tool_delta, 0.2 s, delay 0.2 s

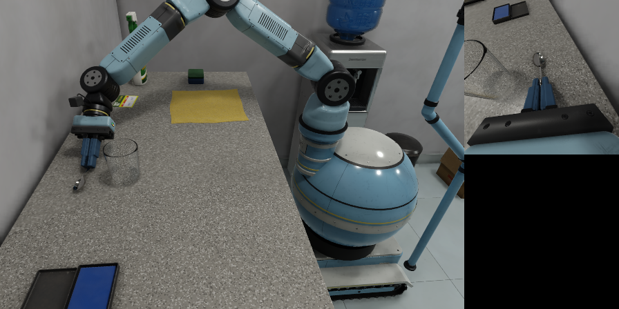R -352 504 667, 1 61 -79, -100 0 -1, 6. Camera 526, 2 57 82, 100 -4 0

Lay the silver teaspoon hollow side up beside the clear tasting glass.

R511486503507500495498
